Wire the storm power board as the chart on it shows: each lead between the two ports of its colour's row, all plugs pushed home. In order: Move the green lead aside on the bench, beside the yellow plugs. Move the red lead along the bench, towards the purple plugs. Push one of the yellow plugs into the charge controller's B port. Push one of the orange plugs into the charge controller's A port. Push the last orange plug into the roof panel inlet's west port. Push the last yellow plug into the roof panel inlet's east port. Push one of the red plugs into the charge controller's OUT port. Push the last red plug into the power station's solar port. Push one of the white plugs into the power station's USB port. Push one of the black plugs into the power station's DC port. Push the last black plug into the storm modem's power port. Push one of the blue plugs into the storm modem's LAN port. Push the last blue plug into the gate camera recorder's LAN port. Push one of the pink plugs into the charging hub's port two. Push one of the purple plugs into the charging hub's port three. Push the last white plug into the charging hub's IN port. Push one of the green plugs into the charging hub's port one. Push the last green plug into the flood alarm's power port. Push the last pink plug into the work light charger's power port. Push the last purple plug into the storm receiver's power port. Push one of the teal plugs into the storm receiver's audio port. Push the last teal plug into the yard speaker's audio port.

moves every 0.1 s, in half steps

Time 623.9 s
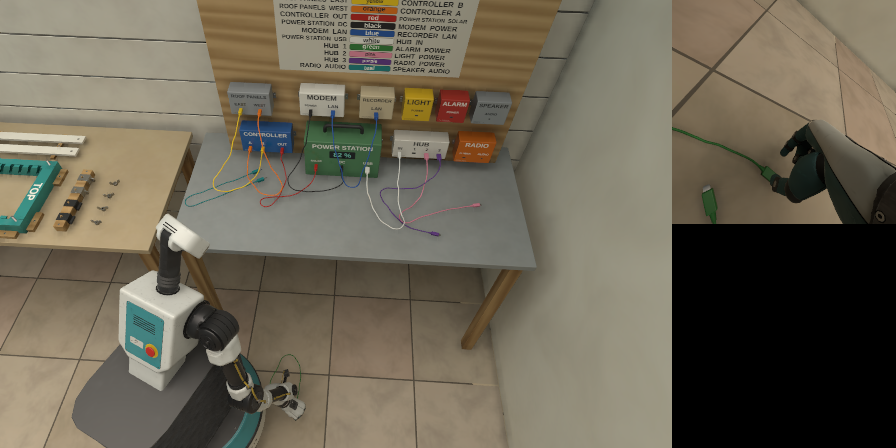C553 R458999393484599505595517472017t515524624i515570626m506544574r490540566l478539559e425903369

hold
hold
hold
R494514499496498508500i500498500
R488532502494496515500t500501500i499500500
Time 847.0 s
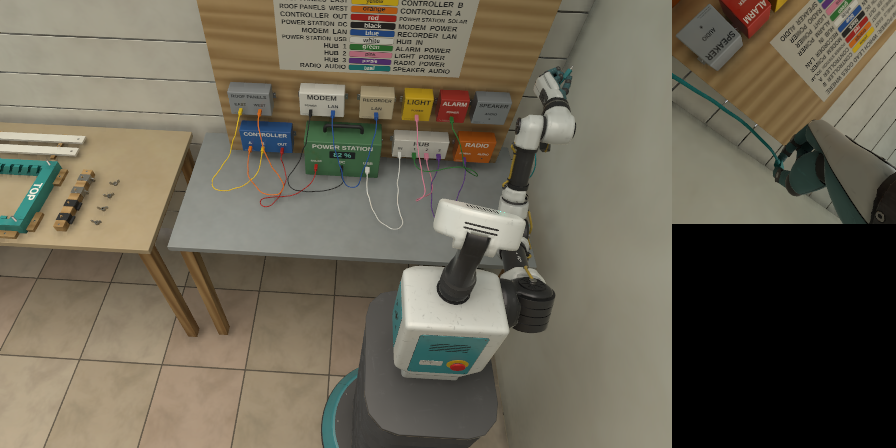C553 R657690525574489567433500574001t515535624i517558625m507545563r490542556l478542552e622760441

hold
hold
hold
R477500492499496502500
R456506484495492506500
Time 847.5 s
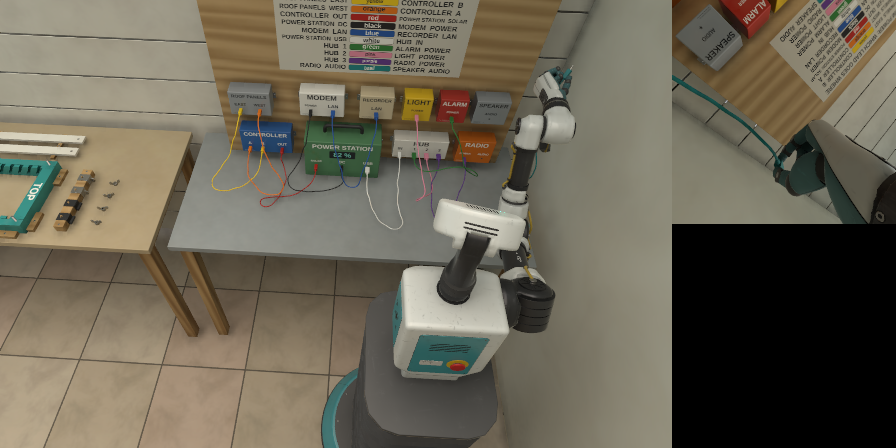C553 R657690525573490567432500574001t515535624i517558625m507545563r490542556l478542552e621760441

R437514471493488511500
R432518462489486514500t501505499
R431530452488486516500t502507499i501491497
R440540445486488515500t502509498i501489496
R449550442484490515500t502511496i502488495l500500499
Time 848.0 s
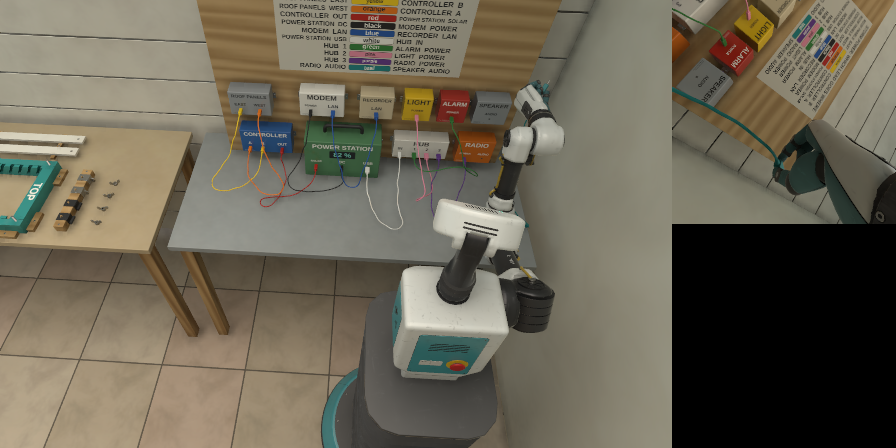C553 R641698516566503575425498566001t516535624i516557625m507545563r490542556l478542552e612765440

R457556442481490514500t501513495i502487495m500500499
R464562444481492514500t501515495i502486495
R469568445479492515500t501516495i502485494
R472570450479494515500r500501500
R475572453479494513500t502515495
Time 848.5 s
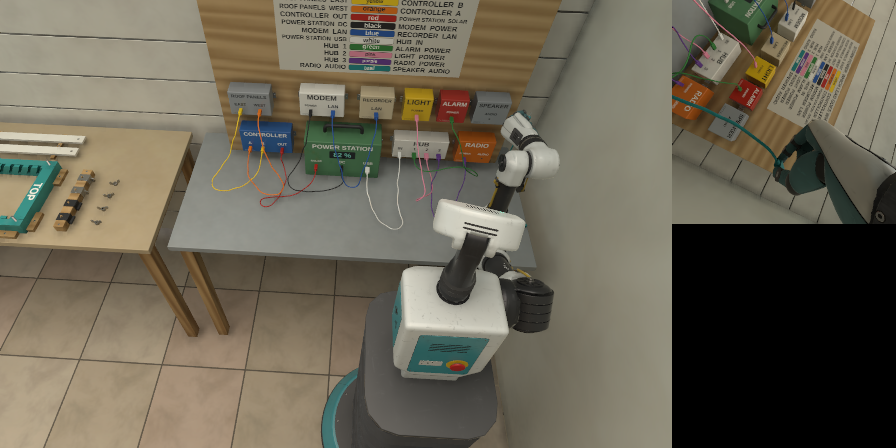C553 R633713503559521578421499561000t515536624i516557625m507545563r490543556l478542551e608774435

R477568459481496512500
R480560462482496510500
R484548467484496509500
R487536472487498506500
R493520483
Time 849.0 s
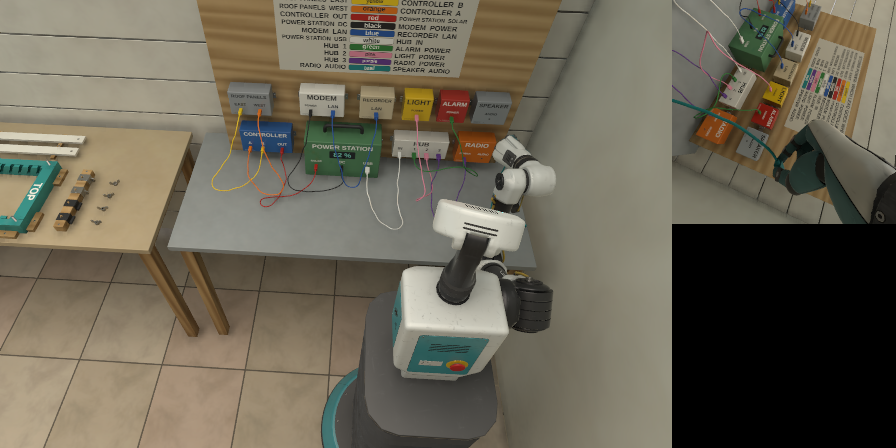C553 R628730493553539575418501558000t515536624i516557625m507545562r490543556l478542551e607782429

R494506494496500501500t501510497i502490496
Rt500506498i501494498
hold
Rm500500501l500500501
hold
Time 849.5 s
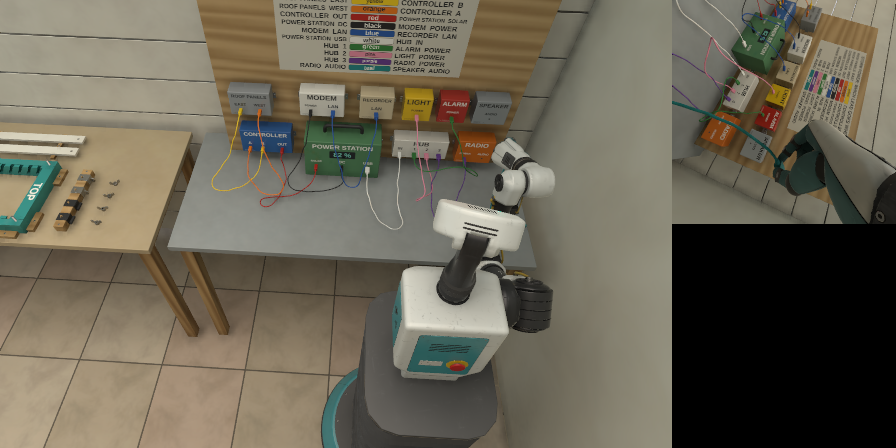C553 R627731493553540574418501558001t515535624i516558625m507545562r490543556l478542551e606782428

hold
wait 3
R499520498493498504500
R502544499486498510500
R506570500479498515500
R509580502478496517500
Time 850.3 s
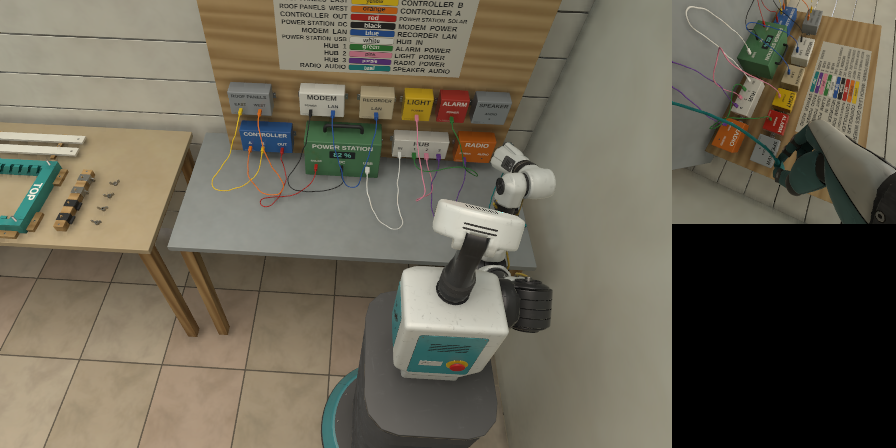C553 R628740493550549571418501557001t515535624i516558625m507545563r490543556l478542552e612786424

R508584500476496518500
R506578498476496518500t501507498i501493498
R503566497480498517500i501494498
R501552498485498513500
R499530498492498507500
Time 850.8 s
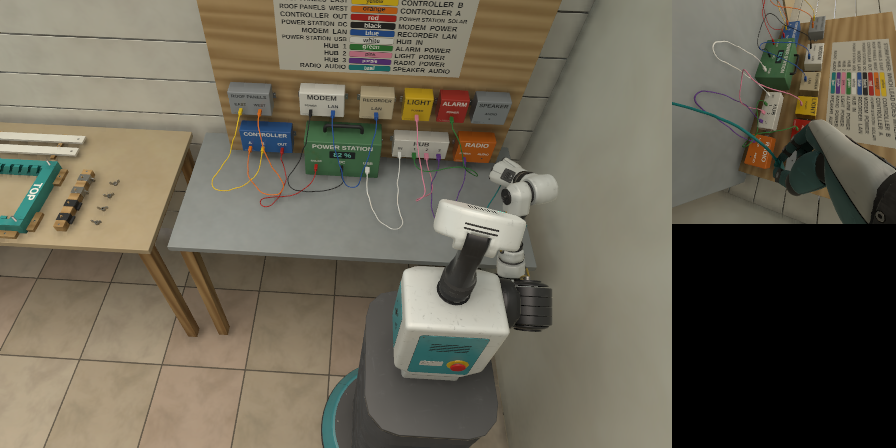C553 R630759493540568562416500555001t515535624i516558625m507545563r490543556l478542552e627792413

hold
R498496499500500500500
hold
R497496497
hold
